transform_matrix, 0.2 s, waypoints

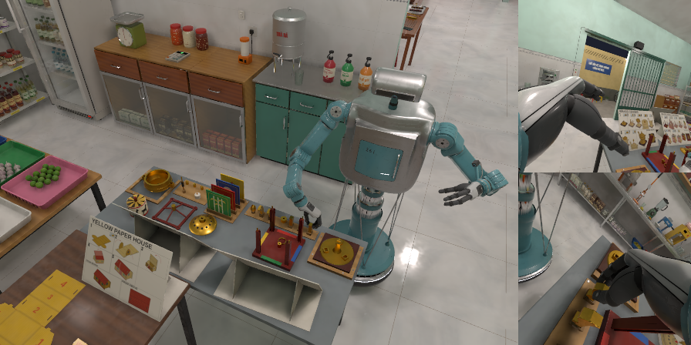R 449 -194 66, 0 0 -100, 0 100 0, 14, tips 15 30 125, 21 58 126, 4 60 125. L 415 292 429, 32 -86 -39, -90 -14 -41, 96, tips 15 12 123, 21 -106 124, 4 -106 125. Base. Camera 1636 136 1404, -68 -35 -64, -45 89 -1
right matrix: -1.000 -0.001 -0.003 0.449 -0.002 1.000 0.002 -0.194 0.003 0.002 -1.000 0.066; gripper: 0.014; thumb: 0.015 0.030 0.125; index: 0.021 0.058 0.126; middle: 0.004 0.060 0.125
left matrix: -0.298 -0.901 0.316 0.415 -0.484 -0.142 -0.863 0.292 0.823 -0.410 -0.394 0.429; gripper: 0.096; thumb: 0.015 0.012 0.123; index: 0.021 -0.106 0.124; middle: 0.004 -0.106 0.125
base: 0.000 0.000 0.000

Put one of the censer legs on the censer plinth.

right matrix: -1.000 -0.007 0.005 0.449 -0.007 1.000 0.001 -0.194 -0.005 0.001 -1.000 0.066; gripper: 0.000; thumb: 0.016 0.040 0.122; index: 0.021 0.053 0.123; middle: 0.004 0.057 0.124
left matrix: -0.297 -0.901 0.317 0.414 -0.486 -0.143 -0.862 0.291 0.822 -0.410 -0.395 0.429
